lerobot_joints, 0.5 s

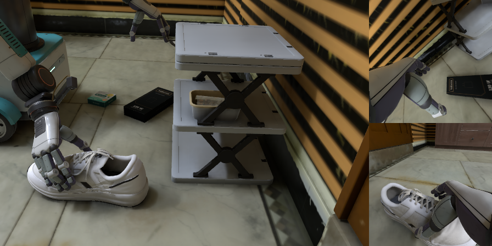R joints 1 11 -7 57 102 40 7, 290 -385 72, 59 -6 -81, -10 -100 0, 93, tips 15 -10 122, 21 103 119, 4 105 123, -13 105 119, -28 102 98. L joints 25 36 -59 107 -20 -61 75, 419 108 228, 0 0 -100, -100 0 0, 93, tips 15 10 122, 21 -103 119, 4 -105 123, -13 -106 119, -28 -102 98. Torso joints 33. Camera 494 -940 528, 5 86 -52, 100 -3 5
{"right_j1.pos": 0.9, "right_j2.pos": 11.1, "right_j3.pos": -6.9, "right_j4.pos": 57.1, "right_j5.pos": 101.9, "right_j6.pos": 39.8, "right_j7.pos": 7.3, "right_grip.pos": 100, "right_thumb_x.pos": 14.9, "right_thumb_y.pos": -9.8, "right_thumb_z.pos": 122.0, "right_index_x.pos": 21.3, "right_index_y.pos": 103.4, "right_index_z.pos": 119.0, "right_middle_x.pos": 4.0, "right_middle_y.pos": 105.1, "right_middle_z.pos": 122.9, "right_ring_x.pos": -12.5, "right_ring_y.pos": 105.4, "right_ring_z.pos": 119.4, "right_little_x.pos": -28.4, "right_little_y.pos": 101.5, "right_little_z.pos": 98.4, "left_j1.pos": 24.5, "left_j2.pos": 36.2, "left_j3.pos": -59.5, "left_j4.pos": 107.4, "left_j5.pos": -19.9, "left_j6.pos": -60.6, "left_j7.pos": 74.6, "left_grip.pos": 100, "left_thumb_x.pos": 15.0, "left_thumb_y.pos": 9.7, "left_thumb_z.pos": 122.0, "left_index_x.pos": 21.3, "left_index_y.pos": -103.4, "left_index_z.pos": 119.1, "left_middle_x.pos": 4.0, "left_middle_y.pos": -104.9, "left_middle_z.pos": 122.9, "left_ring_x.pos": -12.6, "left_ring_y.pos": -105.6, "left_ring_z.pos": 119.4, "left_little_x.pos": -28.4, "left_little_y.pos": -101.5, "left_little_z.pos": 98.4, "t1.pos": 32.7}

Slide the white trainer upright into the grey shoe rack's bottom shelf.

{"right_j1.pos": 4.8, "right_j2.pos": 10.8, "right_j3.pos": -8.7, "right_j4.pos": 49.0, "right_j5.pos": 98.0, "right_j6.pos": 39.8, "right_j7.pos": 13.7, "right_grip.pos": 100, "right_thumb_x.pos": 14.8, "right_thumb_y.pos": -9.7, "right_thumb_z.pos": 122.0, "right_index_x.pos": 21.3, "right_index_y.pos": 103.4, "right_index_z.pos": 119.1, "right_middle_x.pos": 3.9, "right_middle_y.pos": 105.1, "right_middle_z.pos": 122.9, "right_ring_x.pos": -12.6, "right_ring_y.pos": 105.3, "right_ring_z.pos": 119.5, "right_little_x.pos": -28.4, "right_little_y.pos": 101.5, "right_little_z.pos": 98.4, "left_j1.pos": 24.5, "left_j2.pos": 36.2, "left_j3.pos": -59.5, "left_j4.pos": 107.3, "left_j5.pos": -19.9, "left_j6.pos": -60.6, "left_j7.pos": 74.7, "left_grip.pos": 100, "left_thumb_x.pos": 15.0, "left_thumb_y.pos": 9.7, "left_thumb_z.pos": 122.0, "left_index_x.pos": 21.3, "left_index_y.pos": -103.4, "left_index_z.pos": 119.1, "left_middle_x.pos": 4.0, "left_middle_y.pos": -104.9, "left_middle_z.pos": 122.9, "left_ring_x.pos": -12.6, "left_ring_y.pos": -105.6, "left_ring_z.pos": 119.4, "left_little_x.pos": -28.4, "left_little_y.pos": -101.5, "left_little_z.pos": 98.4, "t1.pos": 32.7}
